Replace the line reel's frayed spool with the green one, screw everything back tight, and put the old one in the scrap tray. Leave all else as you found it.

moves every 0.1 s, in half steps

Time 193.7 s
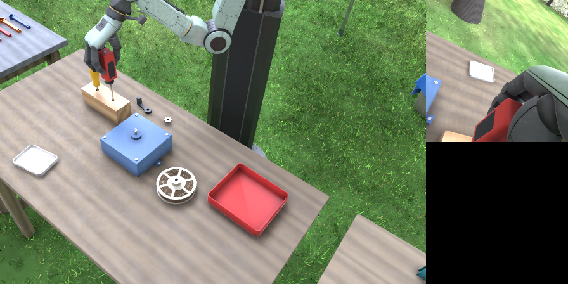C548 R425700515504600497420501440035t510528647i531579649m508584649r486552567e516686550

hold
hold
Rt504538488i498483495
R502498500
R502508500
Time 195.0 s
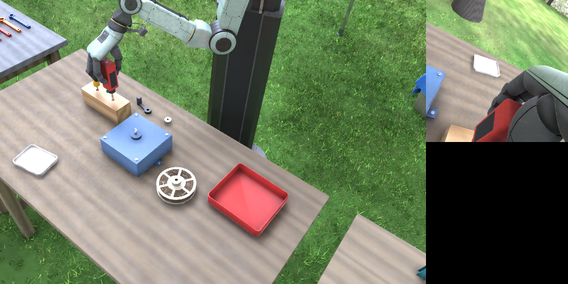C548 R425711515504600497420501440035t509527647i531579649m508584649r486552567e521687551

R500516502t503529493i499489497m500486496
R500510502t501510498i500496499m500495499
R500504500t500499500i500501500m499500500
Rm499501500
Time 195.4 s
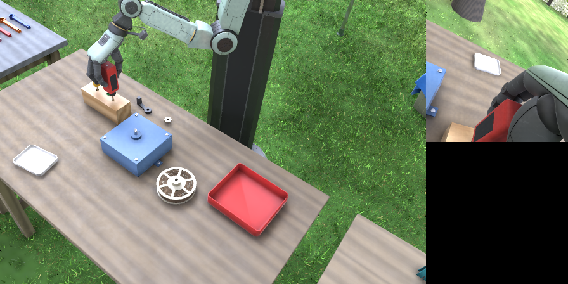C548 R424713515504600497420501441037t509526648i531579650m509584650r486552568e522687551

Ri499501500
Rt499500500i500501500m500501500
Rt500498500i500503500m500503500
Rt503494500i500509500m500507500r500498503
Rt507492500i500511500m500510500r500497506
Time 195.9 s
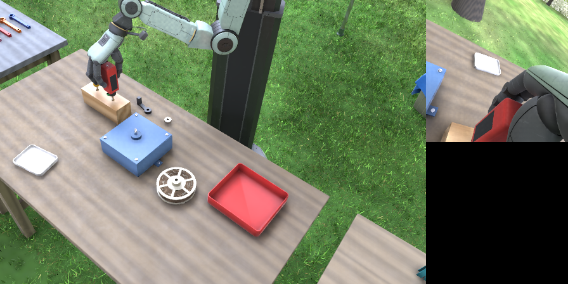C548 R424713515504600497420501440044t509523648i531584650m509589650r486551568e523687551

Rt508493501i500510500r500499506
Rt507497501i500506500m500504500r500499507
Rm499500500r500499506
Rm500499500r500499505
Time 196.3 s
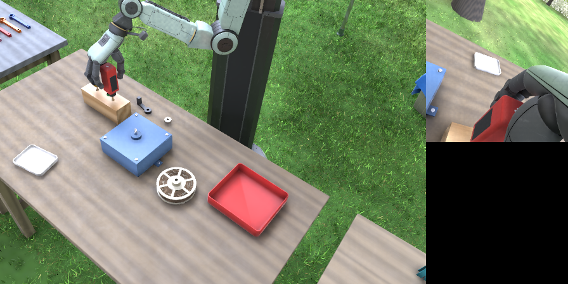C548 R425713515504600497420501440060t518517649i531594650m508596650r486549577e523687551

R500498500t501501500
R500492500t501503500i500499500m500499500r500500502
R500460500t501505500i500495500m500495500
R500422500t501505500
